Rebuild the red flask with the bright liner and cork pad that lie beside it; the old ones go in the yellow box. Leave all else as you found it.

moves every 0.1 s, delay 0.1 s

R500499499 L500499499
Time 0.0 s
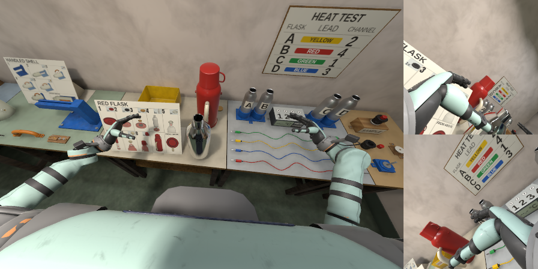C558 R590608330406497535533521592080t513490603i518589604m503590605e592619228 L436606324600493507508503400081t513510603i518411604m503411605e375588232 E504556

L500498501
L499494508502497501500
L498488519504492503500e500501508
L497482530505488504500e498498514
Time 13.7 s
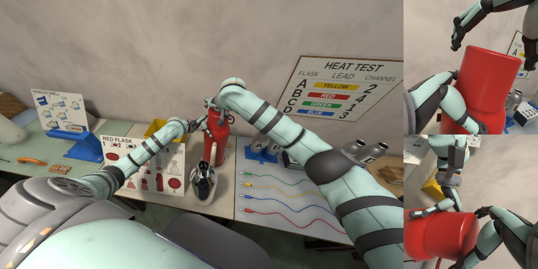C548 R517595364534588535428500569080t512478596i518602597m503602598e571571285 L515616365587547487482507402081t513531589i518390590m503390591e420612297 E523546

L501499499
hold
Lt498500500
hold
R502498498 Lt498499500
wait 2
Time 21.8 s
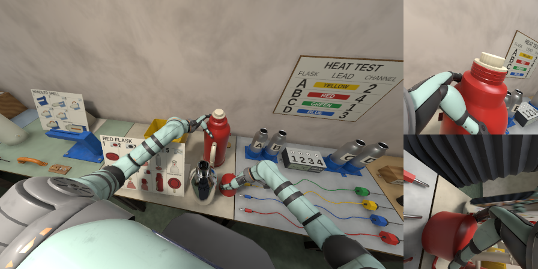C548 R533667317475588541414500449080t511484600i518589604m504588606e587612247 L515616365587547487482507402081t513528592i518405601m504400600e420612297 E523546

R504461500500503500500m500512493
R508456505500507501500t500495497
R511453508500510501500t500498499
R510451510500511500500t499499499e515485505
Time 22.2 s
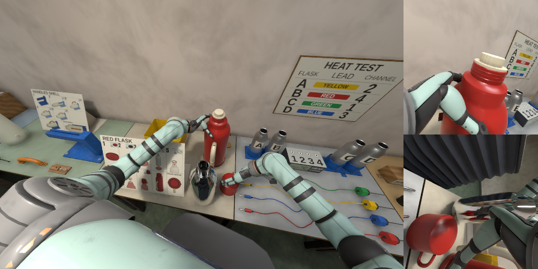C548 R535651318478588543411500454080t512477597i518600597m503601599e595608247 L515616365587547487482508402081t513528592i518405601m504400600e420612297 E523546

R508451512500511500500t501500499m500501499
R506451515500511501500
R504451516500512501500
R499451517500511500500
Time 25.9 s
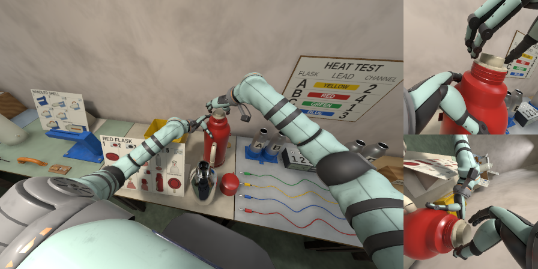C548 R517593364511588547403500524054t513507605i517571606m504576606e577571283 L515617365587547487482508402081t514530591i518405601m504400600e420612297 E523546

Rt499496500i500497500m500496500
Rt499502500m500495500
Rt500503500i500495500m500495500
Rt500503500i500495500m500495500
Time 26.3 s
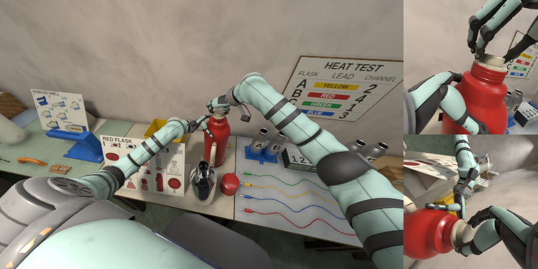C548 R517593364511588547403500524046t513510605i517566606m504570605e577571283 L515617365587547487482508402081t514528592i518405601m504400600e420612297 E523546

Rt500504500i500494500m500495500
Rt500504500i500494500m500495500
Rt500504500i500499500m500495500
Rt500500499m500495500
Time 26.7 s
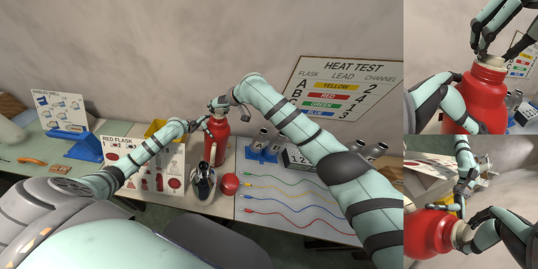C548 R517593364511588547403500524037t513514605i518562606m504564605e577571283 L515617365587547487482508402081t514528592i518405601m504400600e420612297 E523546

Rm500495500
Rt500503499i500496499m499500500
Rt501512498i500491498m500498499
Rt501519496i500487497m500496498
Rt502523495i500485496m500494498
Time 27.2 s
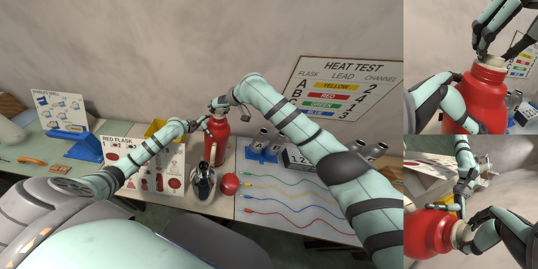C548 R517593364511588547403500524032t513516604i518561605m503560605e577571283 L515617365587547487482508402081t514528592i518405601m504400600e420612297 E523546

R501497498
R500494498t502521495i499485496
R500492498
R500491498 Lt498500500m500504501
R501490498
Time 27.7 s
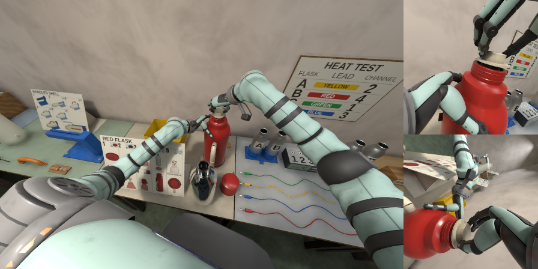C548 R517591364511588547403500524031t513516604i518561605m503559605e577570283 L515617365587547487482508402081t514528592i518405601m504400600e420612297 E523546

R501486499
R501487499
hold
R500497498
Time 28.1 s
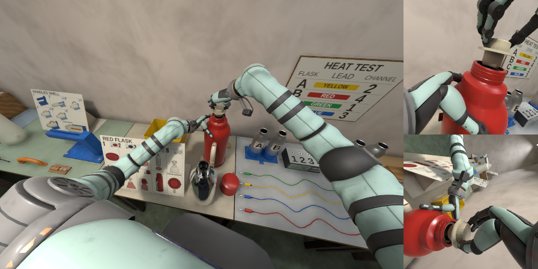C548 R517587364511588547403500524031t513516604i518561605m503559605e577568284 L515617365587547487482507402081t513528592i518405601m504401600e420612297 E523546

hold
hold
R504491493 Lt499500500i500502501m500502501
R509485484500499500500 L500498498t501500500i500499500m500500501
R516491470500496500500 Lt500501499i500499499m500499499
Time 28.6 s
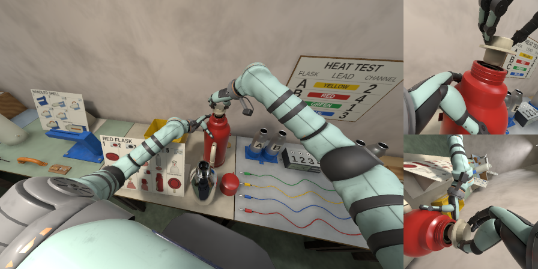C548 R517586363511588547403500524031t513516604i518561605m503559605e579567284 L515617365587547487482507402081t513528592i518405601m504401600e420612297 E523546

R521501458500495500500 L499497498t500502498i500499499m500499498
R521511453499495500500 L495492499t500503497i500498498m500498497
R519519452499494500500 L489485500i500497498m500497498
R516526454499494500500 L482479501t499501498i500489492m500491493
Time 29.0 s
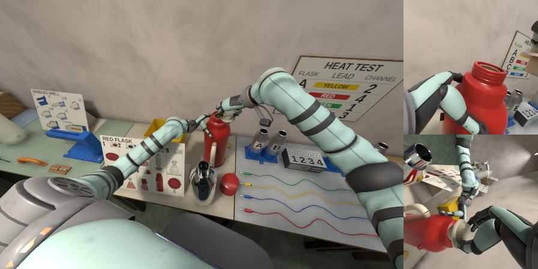C548 R525585347509587548402500518031t513516604i518561605m503559605e593572276 L514615365587547487482507402081t514530590i518403600m504399598e419611297 E523546

R513530456499494500500e523529469 L479476502i500489492
R510533458499493500500e518530468 L482478502500499502500t499500500
R508537460499493500500e515529467 L486482500500497505500t500499501
R507539462499494500500e511529466 L488480498500496510500m499500500
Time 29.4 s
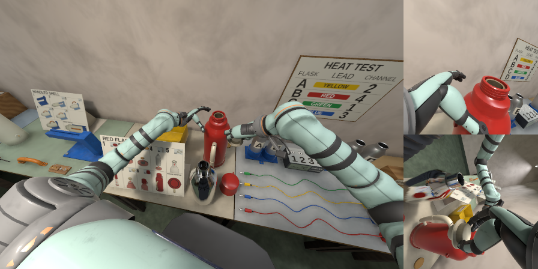C548 R531598328504587549400500508031t513516604i518561605m503559605e604584262 L506606366587548488482507402081t513531589i518392592m504390592e411606299 E523546

R505541464499494500500e507528466 L490476495500495514500
R503542467499493500500e503527466 L492474492499493515500
R501544469499493500500 L494474489499493515500
R499545472499494500500 L497475487499493516500
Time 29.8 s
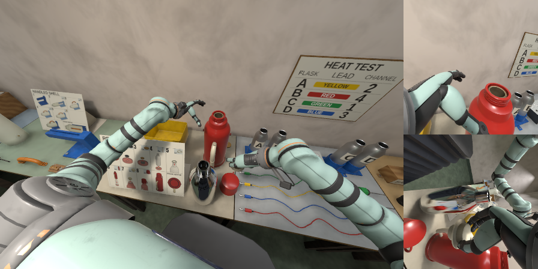C548 R533617313499587548400500499031t513516604i518561605m503559605e607597247 L500597365577564495490504401081t513530589i518391591m503390592e407598304 E523546

R497546474500494499500 L500477487498493515500
R496547477500494499500 L501480489498494513500
R495548479500493500500e489519474 L501485491499496510500
R494549482500493500500e486518478 L500492495499498506500
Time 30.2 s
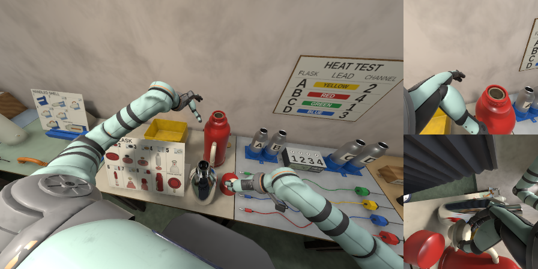C548 R531638301495588548401500489031t513516604i518561605m503559605e606607233 L499588360562579501501501400081t513530589i518391591m503390592e408586314 E523546

R492549485500493500500e486516484
R492550489500493500500e485514490
R493548492500494500500
R496539495500495500500
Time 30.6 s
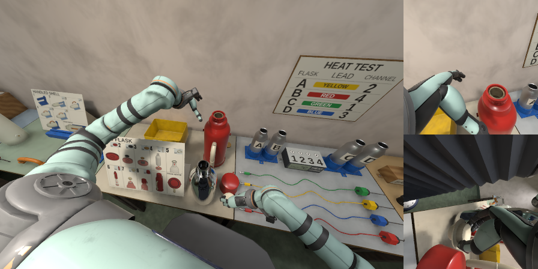C548 R528661295489588547402500478031t513516604i518561605m503559605e599614225 L499587359557582501503500400081t513530589i518391591m503390592e409583316 E523546

R499529497500496499500
R500518499 L501498498
R501511499500500500500
R500504499
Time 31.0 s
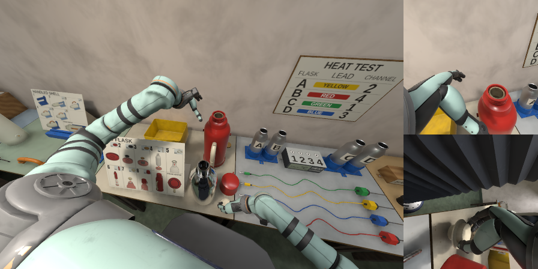C548 R527676294487588546404500472031t513516604i518561605m503559605e595617225 L499587359557582501503500400081t513530589i518391591m503390592e409583316 E523546

hold
R500499499
L500499499
Rt501515497i499488497m501496499 L500499499500501500500t500497503i500503503m500503503
Rt500505499i499496499m500499499 L501498499501506501500t500492507i500509507m500508507
